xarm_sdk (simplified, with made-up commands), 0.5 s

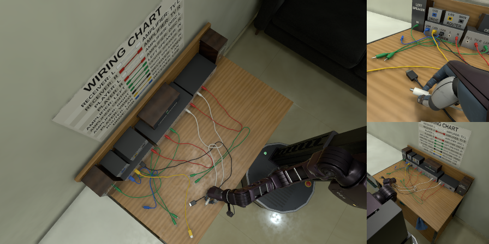R 463 -406 40, 50 2 -87, 5 -100 0, 3, tips 13 27 105, 13 48 105, 5 38 54, -8 34 49, -18 34 44. Base. Camera 452 -564 1240, -19 -15 -97, -61 79 0
arm.set_servo_cartesian([463.0, -406.1, 39.6, 180.0, -30.0, 2.8])
arm.set_gripper_position(33)
arm.move_thumb(13.3, 27.4, 104.8)
arm.move_index(13.3, 48.5, 105.4)
arm.move_middle(5.4, 37.7, 53.7)
arm.move_ring(-8.0, 34.5, 49.0)
arm.move_little(-17.8, 33.9, 44.3)
base.move(0.0, 0.0, 0.0)

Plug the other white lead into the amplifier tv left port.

arm.set_servo_cartesian([463.3, -407.7, 105.3, 180.0, -30.0, 2.8])
arm.set_gripper_position(0)
arm.move_thumb(14.4, 36.7, 101.7)
arm.move_index(14.3, 40.3, 102.5)
arm.move_middle(5.4, 37.7, 53.5)
arm.move_ring(-9.0, 35.5, 48.0)
arm.move_little(-17.8, 34.9, 43.3)
